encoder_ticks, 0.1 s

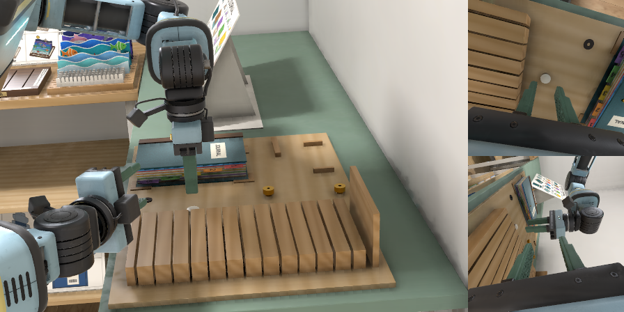R joints 13 62 -22 137 129 -19 -5, 335 -125 145, 36 93 -8, -8 12 99, 45. L joints 103 22 -89 110 74 -90 88, 417 45 69, 0 0 -100, 0 100 0, 32. Torso joints 373. Base. Camera 446 -1199 628, 4 92 -38, 100 -6 -5
2193,2749,1796,3606,3515,1837,1993,45,3220,2301,1036,3303,2887,1019,3045,32,373,0,0,2048

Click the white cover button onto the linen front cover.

2194,2749,1795,3606,3515,1838,1994,45,3210,2302,1030,3299,2874,1027,3042,32,373,0,0,2048
